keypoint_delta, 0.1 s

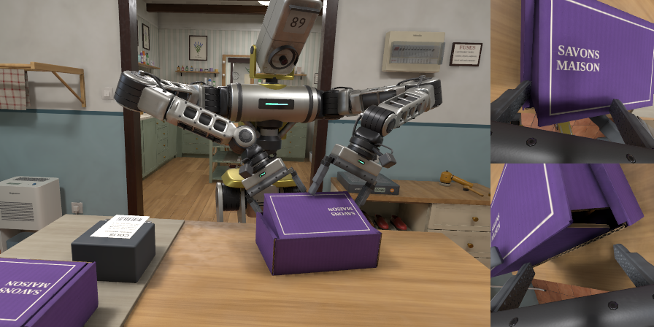R 112 279 768, 55 80 -24, -81 59 7, 110. L 220 238 738, -42 90 -7, -89 -43 -13, 108. Base. Camera 355, 1 21 98, 100 -3 0

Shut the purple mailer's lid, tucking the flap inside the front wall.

R494498503504499498496503500 L495513499499503506511501502 B500500500
